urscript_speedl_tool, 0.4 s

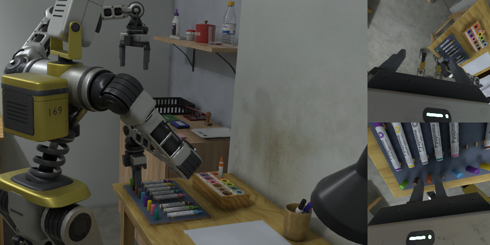R -134 602 1532, 9 100 3, 38 0 -93, 26. L -184 200 1764, 0 100 0, 81 0 -58, 110. Base. Camera 1400, 1 23 97, 100 -6 0

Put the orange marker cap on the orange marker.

speedl(in_tool([-0.002, 0.000, 0.039, 0.01, -0.02, 0.00]), a=5) # right
rq_move(194) # right
speedl(in_tool([0.000, 0.000, 0.000, 0.00, 0.00, 0.00]), a=5) # left
rq_move(0) # left
set_base([0.000, 0.000, 0.000])
